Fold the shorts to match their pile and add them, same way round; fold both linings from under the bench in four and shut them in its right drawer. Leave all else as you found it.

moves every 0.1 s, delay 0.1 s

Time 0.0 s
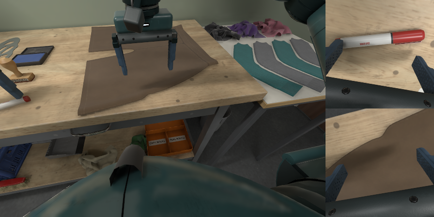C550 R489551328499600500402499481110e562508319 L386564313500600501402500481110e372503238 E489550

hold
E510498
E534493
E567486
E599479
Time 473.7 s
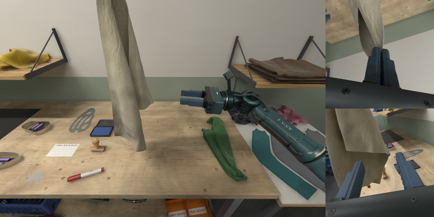C534 R515556353401500517517500599050e605578281 L470486339500585553415472544002e419484280 E500534

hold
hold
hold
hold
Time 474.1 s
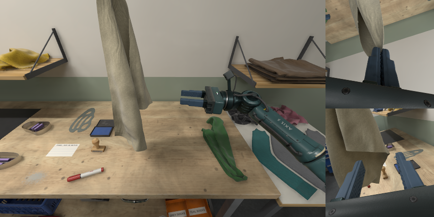C534 R515556353401500517517500599050e605578281 L470486339500585553415472544002e419484280 E500534

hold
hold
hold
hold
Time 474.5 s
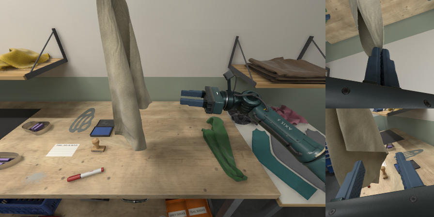C534 R515556353401500517517500599050e605578281 L470486339500585553415472544002e419484280 E500534

R500502497500501500500 L500500501500496497500
R499505494500502500500 L500500503500491495500
R499506492500503500500 L500500503500489494500e502497498
R500506493500504500500 L501500503500489494500
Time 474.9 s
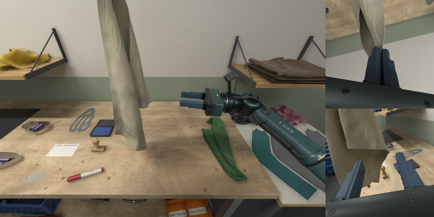C534 R515558351402500520520500598050e606579279 L470486340499585552409478535002e420484280 E500534

R500506493500504500500 L500499502501490493500
R499507493500503500500 L500499503501490493500
R499506492500503500500 L500500503500489494500
R499506492500503500500 L501500503500489494500
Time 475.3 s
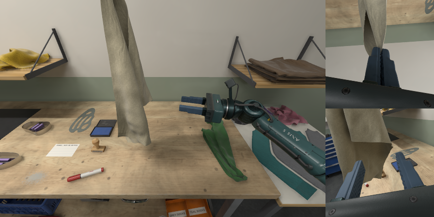C534 R515560347403500525525500597050e609580274 L470486341499585552403487520002e420483280 E500534

R500506493500503500500 L501500503500489494500
R499506493500503500500 L500500503500489493500
R499506493500504500500 L500500503500489493500
R499506493500504500500 L500500503500489494500
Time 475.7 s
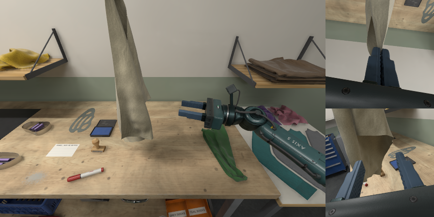C534 R514563344405500530530500595050e612581270 L470486342499585552400497504002e421484280 E500534

R500506493500503500500 L500500502500489494500
R500506493500503500500 L500500503500490494500
R499506492500503500500 L500500503500490493500
R499506492500503500500 L501500503500489493500e503497498
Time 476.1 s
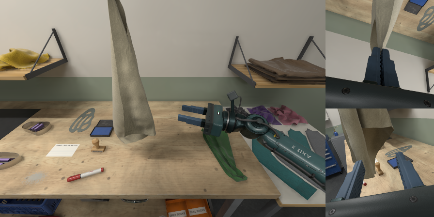C534 R514566341406500535535500594050e614581267 L470486343499586551401506488002e422484281 E500534

R500506493500504500500 L501499503500489494500
R500505493500504500500 L501499502500489494500
R500506493500503500500 L500500502500489494500
R499506493500503500500 L500501503500489493500
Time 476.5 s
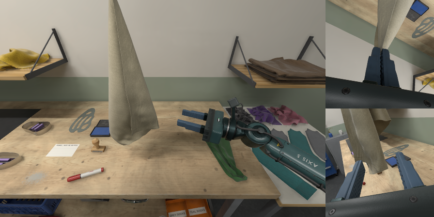C534 R514568338408500540540500592050e616580264 L471486344499586551405515471002e424483280 E500534

R499506493500503500500 L500500503500489493500
R500507493500503500500 L500500503500490494500
R499506493500503500500 L501500503500490494500
R499505493500504500500 L501500503501489494500
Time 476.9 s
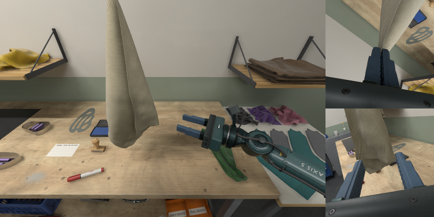C534 R513571335410500544544500590050e618579261 L471486346499586550413524457002e424483281 E500534

R499506493500504500500 L500500503500489494500
R500506492500503500500 L500500503500489493500
R500506492500503500500 L500500503500489493500
R499506493500503500500 L500500503500490494500
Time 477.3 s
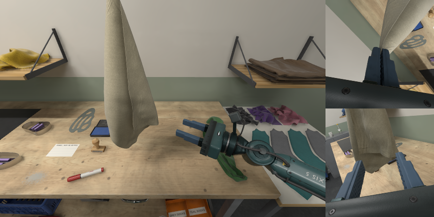C534 R513574332413500549549500587050e620576259 L471486347499586550424533443002e425483281 E500534

R499505493500503500500 L501500502500490494500
R499506492500503500500 L501500503500489494500
R499506493500503500500 L500500503500489494500e503498498
R500506493500503500500 L500500503500490494500
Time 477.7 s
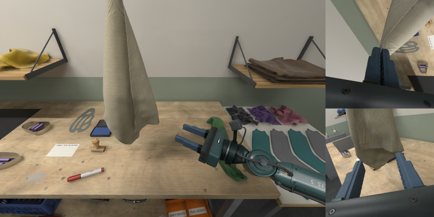C534 R513576329415500553553500585050e622571260 L471486348499587550438538432002e427483281 E500534

L500499501500494496500
hold
hold
L500500500
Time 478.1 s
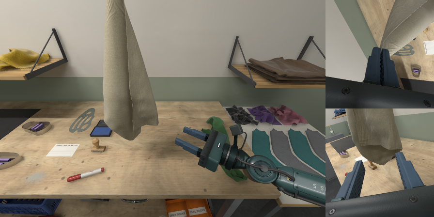C534 R513577328416500555555500584050e623570260 L471486349500587550443541429002e427483281 E500534

hold
hold
hold
hold
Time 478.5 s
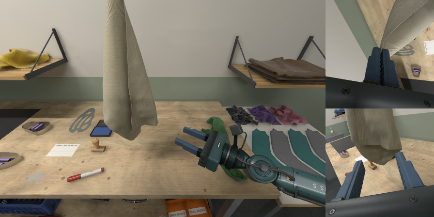C534 R513577328416500555555500584050e623570260 L471486349500587550443540429002e427483281 E500534

hold
hold
hold
hold
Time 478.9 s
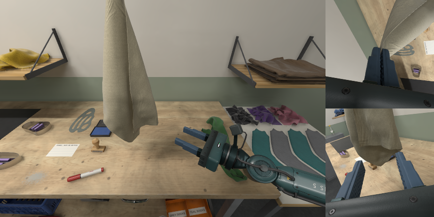C534 R513577328416500555555500584050e623570260 L471486349500587550443540429002e427483281 E500534

hold
hold
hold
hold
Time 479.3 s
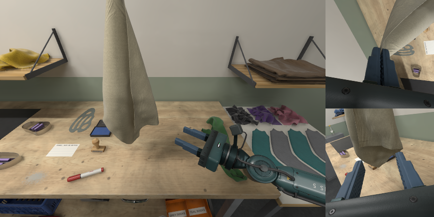C534 R513577328416500555555500584050e623571260 L471486349500587550443540429002e427483281 E500534

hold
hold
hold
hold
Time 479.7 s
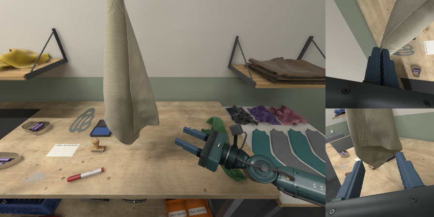C534 R513577328416500555555500584050e623571260 L471486349500587550443540429002e427483281 E500534

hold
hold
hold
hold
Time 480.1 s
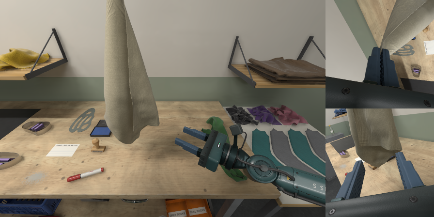C534 R513577328416500555555500584050e623571260 L471486349500587550443540429002e427483281 E500534

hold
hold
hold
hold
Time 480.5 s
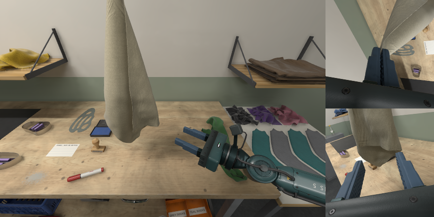C534 R513577328416500555555500584050e623570260 L471486349500587550443540429002e427483281 E500534

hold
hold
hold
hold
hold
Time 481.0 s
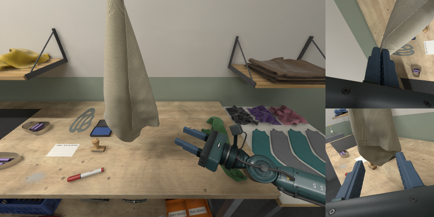C534 R513577328416500555555500584050e623570260 L471486349500587550443540429002e427483281 E500534

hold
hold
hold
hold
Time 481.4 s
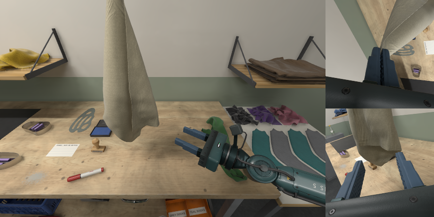C534 R513577328416500555555500584050e623570260 L471486349500587550443540429002e427483281 E500534

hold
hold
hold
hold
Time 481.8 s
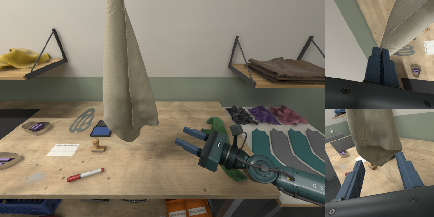C534 R513577328416500555555500584050e623570260 L471486349500587550443540429002e427483281 E500534

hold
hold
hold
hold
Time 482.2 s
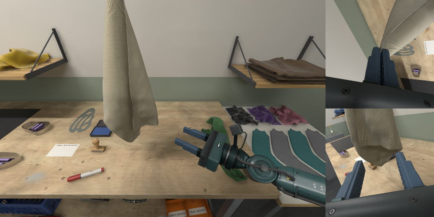C534 R513577328416500555555500584050e623570260 L471486349500587550443540429002e427483281 E500534

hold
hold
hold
R494499498500505500490 L500500500500496498500
R489500498500510500500e496486522 L500500500501492496500
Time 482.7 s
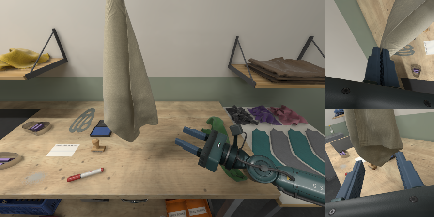C534 R512577328417500555555500583050e623568262 L471486349500587550443541428002e427483281 E500534

R489501499500512499500 L500500500501491495500
R488502498500511499500 L500500500500491494500
R488501498500511500500 L500500499500491495500
R488501497500511500500 L500500500500491495500
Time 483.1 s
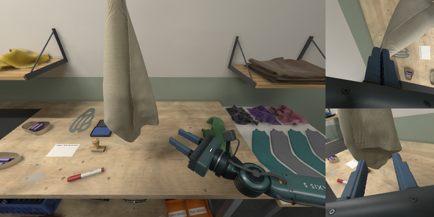C534 R507577327427500569569500573040e618569271 L471486349500587550457545422002e427483281 E500534

R488501497500511500500 L500499500500491495500
R488500497500511500500 L500500500500492495500
R488500497500511500500 L500500500500492495500
R488500498500511500500 L500500500500491495500
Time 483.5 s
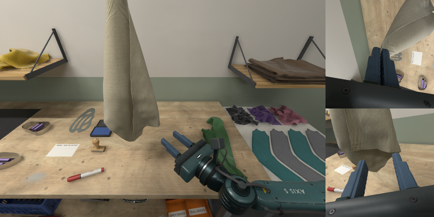C534 R502578326440500580580500560040e608577278 L471486349500587550471547417002e427483281 E500534

R488501498500511500500 L500500500500491495500
R488500497500511500500 L500500500501491495500
R488500496500511500500e465520513 L500500499501491495500
R488500496500512500500 L499500499500491495500
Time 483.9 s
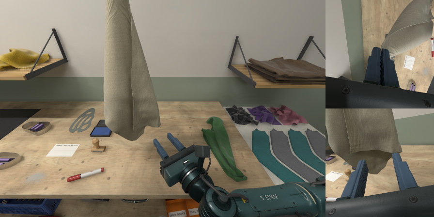C534 R497578325453500589589500547040e594586284 L471486348500587550486550414002e427482281 E500534

R489500497500512500500 L500500500500492495500
R490500497500510500500 L500500500500492495500e501497497
R493500498500506500500 L500500500500495497500
hold
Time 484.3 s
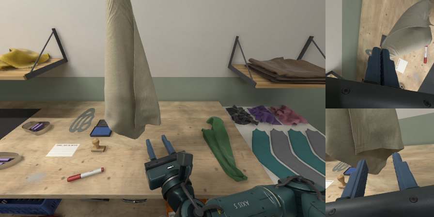C534 R492578323468500595595500532040e581593286 L471486348500587550500550413002e427482280 E500534

hold
hold
hold
hold
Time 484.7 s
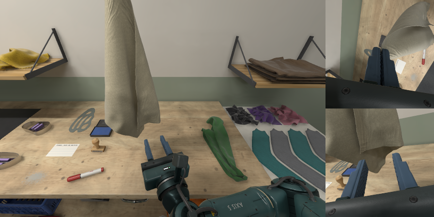C534 R492578323469500595595500531040e581593286 L471486348500587550500550413002e427482280 E500534

hold
hold
hold
hold
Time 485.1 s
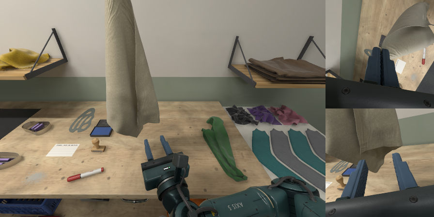C534 R492578323469500595595500531040e581593286 L471486348500587550500550413002e427482280 E500534

hold
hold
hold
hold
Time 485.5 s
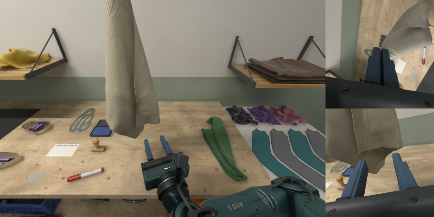C534 R492578323469500595595500531040e581593286 L471486348500587550500550413002e427482280 E500534

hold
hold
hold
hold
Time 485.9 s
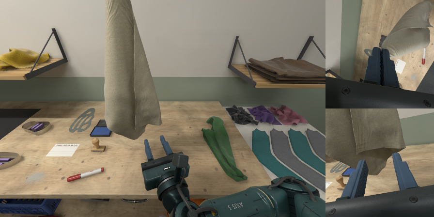C534 R492578323469500595595500531040e581593286 L471486348500587550500550413002e427482280 E500534

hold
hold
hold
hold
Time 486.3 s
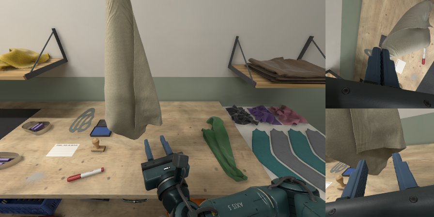C534 R492578323469500595595500531040e581593286 L471486348500587550500550413002e427482280 E500534

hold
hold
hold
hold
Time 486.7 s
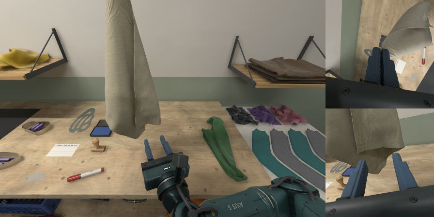C534 R492578323469500595595500531040e581593286 L471486348500587550500550413002e427482280 E500534

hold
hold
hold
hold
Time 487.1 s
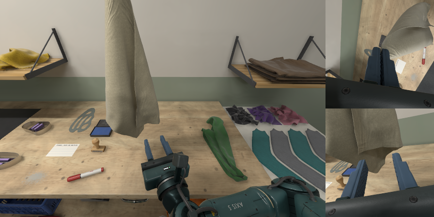C534 R492578323469500595595500531040e581593286 L471486348500587550500550413002e427482280 E500534

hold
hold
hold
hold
R492498503500503500516
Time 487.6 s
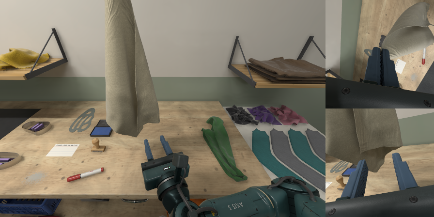C534 R492578323469500595595500531040e581593286 L471486348500587550500550413002e427482280 E500534

R484496506500507500500
R480496507500508500500
R480496507500508500500
R481496507500508500500
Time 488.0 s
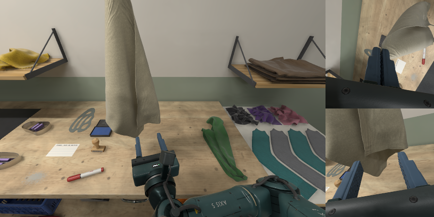C534 R486577326477500597597500523056e566596289 L471486348500587550500550413002e427482280 E500534

R482496508500507500500
R488498511500505500500
R494499515
R497500517500501500500
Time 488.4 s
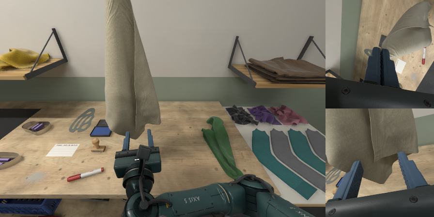C534 R479575330486500599599500514056e557596289 L471486348500587550500550413002e427482280 E500534

R497500517500501500500
R497500516500501500500
R497500515500501500500
R498500509500501500500
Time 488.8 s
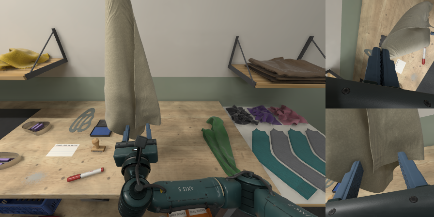C534 R478575338488500599599500512056e556594291 L471486348500587550500550413002e427482280 E500534

R499500503
R500500500
hold
hold
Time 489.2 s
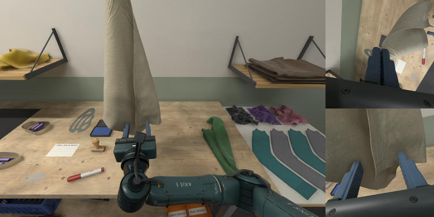C534 R478575339489500599599500511056e555594291 L471486348500587550500550413002e427482280 E500534

hold
hold
hold
hold
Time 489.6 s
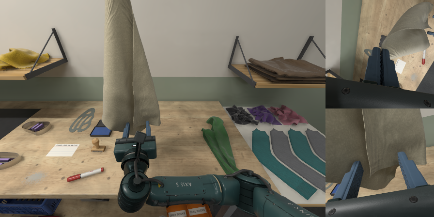C534 R478575339489500599599500511056e555594291 L471486348500587550500550413002e427482280 E500534

hold
hold
hold
hold
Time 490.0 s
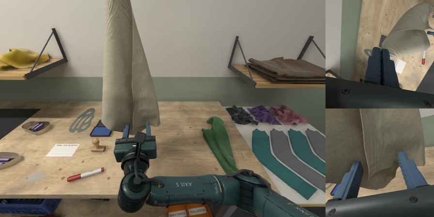C534 R478575339489500599599500511056e555594291 L471486348500587550500550413002e427482280 E500534

hold
hold
hold
hold
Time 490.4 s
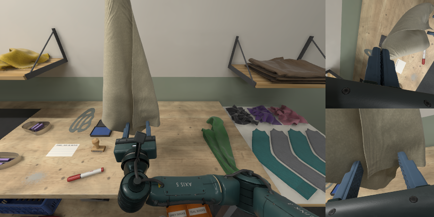C534 R478575339489500599599500511056e555594291 L471486348500587550500550413002e427482280 E500534

hold
hold
hold
hold
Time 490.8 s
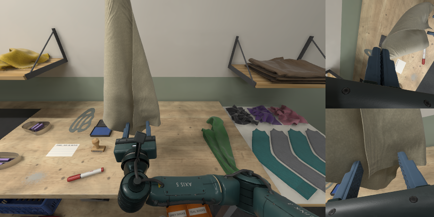C534 R478575339489500599599500511056e555594291 L471486348500587550500550413002e427482280 E500534

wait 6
R498500501500500500488
R497500502500500500474
R497500502
R498500502
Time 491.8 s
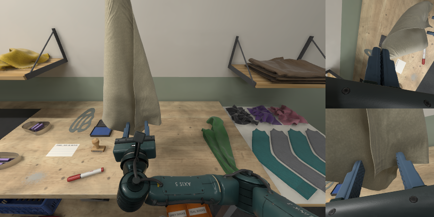C534 R477575340489500599599500511042e555594291 L471486348500587550500550413002e427482280 E500534

hold
R499500501
R499500500500500500470
R500500500
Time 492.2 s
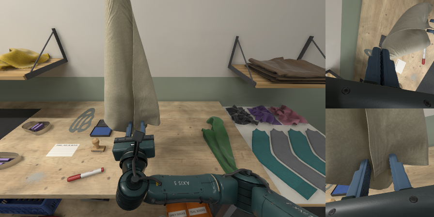C534 R476575340489500599599500511026e554594292 L471486348500587550500550413002e427482280 E500534

hold
hold
hold
hold
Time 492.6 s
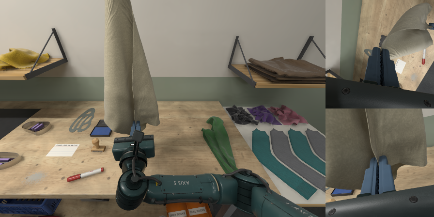C534 R476575340489500599599500511002e554594292 L471486348500587550500550413002e427482280 E500534

hold
hold
hold
hold
